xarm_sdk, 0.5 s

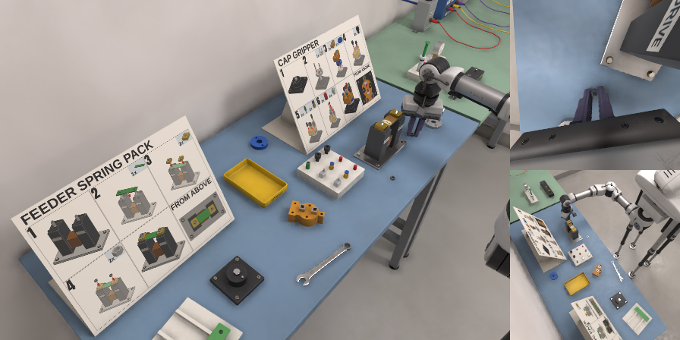R 637 -425 894, 1 0 -100, 86 50 1, 12. Base. Camera 305 697 1736, 48 -53 -69, -74 -67 0
arm.set_servo_cartesian([636.5, -424.8, 893.7, 179.7, 0.2, 120.2])
arm.set_gripper_position(94)
base.move(0.0, 0.0, 0.0)

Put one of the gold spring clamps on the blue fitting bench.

arm.set_servo_cartesian([636.5, -424.8, 897.1, 179.8, 0.1, 120.3])
arm.set_gripper_position(326)
